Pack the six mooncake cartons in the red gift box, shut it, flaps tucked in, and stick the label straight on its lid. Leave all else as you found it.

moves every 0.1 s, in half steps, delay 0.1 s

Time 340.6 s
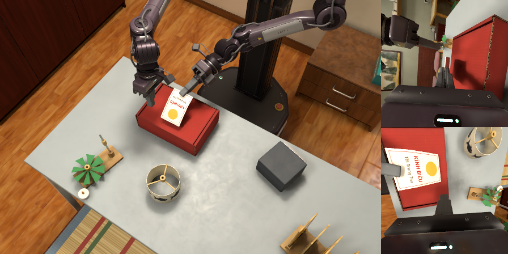C560 R464764423497597478450479416000e488703520 L489763432429533438517594530000e609713478

L499506502
L496516503
L496522504
R504498500 L497526505
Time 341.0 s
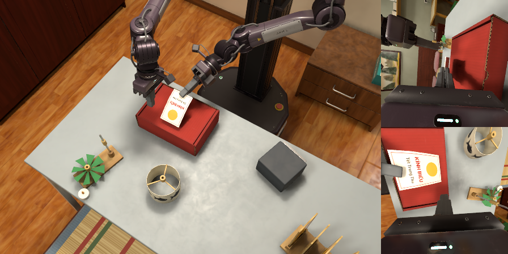C560 R464764423497597478450479416000e488703520 L489765432429533438517594530000e608713478

R516504495 L503528508
R530510486 L506526510
R549518473 L507524513
R564526467 L508522511
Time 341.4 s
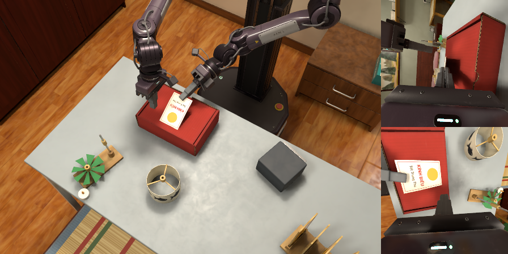C560 R467765421497597478450479416000e488703519 L489771433429533438517594530000e605714480

R556534472 L507522508
R539538480 L505522507
R519540489 L502518505
R505538498 L500512504
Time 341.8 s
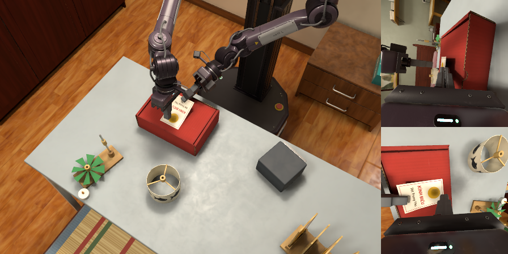C560 R478773415497598478450480416000e490700514 L490776435429533438517594530000e603714482

R500530504 L501504503
R501520503
R503514504
R503508504 L501498503500500500510
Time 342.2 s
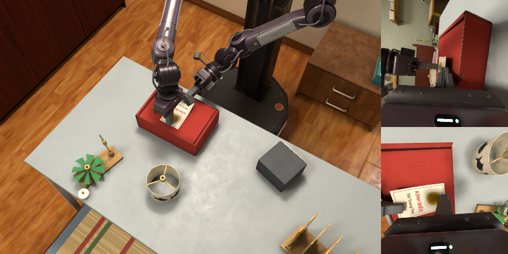C560 R479780414497597478450479416000e491698511 L490778435429533438517594530000e602714482

L501498503500500500509
R503504504
hold
hold
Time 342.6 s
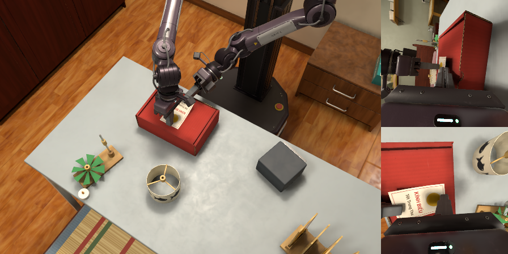C560 R479781414497597478450479416000e491698511 L490778435429533438517594530002e602714482

hold
L502500501
L507500508
L512498520e506500501
